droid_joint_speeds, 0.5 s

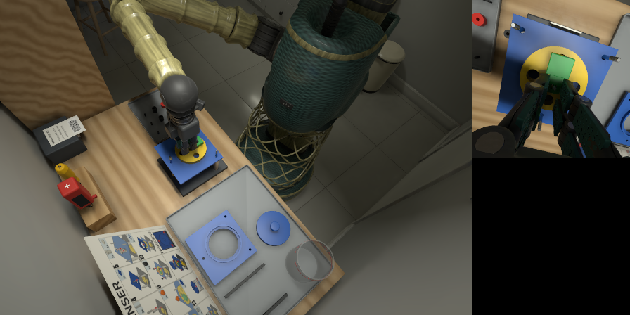R joints 120 45 79 114 113 91 -98, 632 -131 156, 1 1 -100, 26 97 1, 17. Torso joints 473. Camera 916 192 879, -42 -22 -88, -60 80 9

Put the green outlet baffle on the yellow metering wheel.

[-0.01, 0.00, 0.00, 0.01, -0.01, -0.01, 0.01, 0.92, 0.000]
